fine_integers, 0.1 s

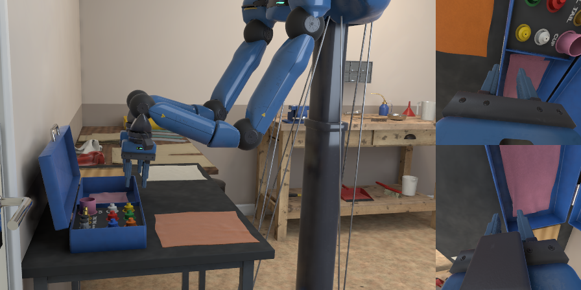R 574 15 105, 9 0 -100, 100 1 9, 36. L 573 196 106, 9 0 -100, 100 1 9, 37. Base. Camera 642 1483 455, -23 -96 -18, -97 23 3
57387,1513,10531,21641,21845,1034,3588,57288,19626,10586,21652,21846,991,3706,0,0,0

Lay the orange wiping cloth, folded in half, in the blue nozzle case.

54597,4623,10298,21830,21845,803,4088,54494,22726,10351,21772,21960,889,4106,-4,3,-1
